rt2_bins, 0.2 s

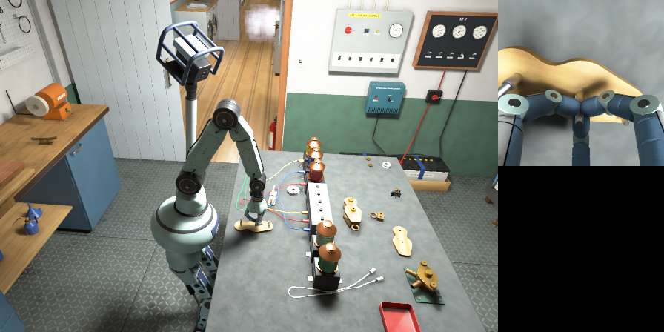R 295 -8 38, 0 0 -100, 99 -15 0, 2, tips 0 -10 132, 7 4 132, -8 5 132. Base. Camera 352 -1206 1196, -7 82 -57, 100 9 1

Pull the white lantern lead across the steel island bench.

0 128 128 128 128 128 128 255 128 125 130 132 130 131 123 131 132 128 128 128
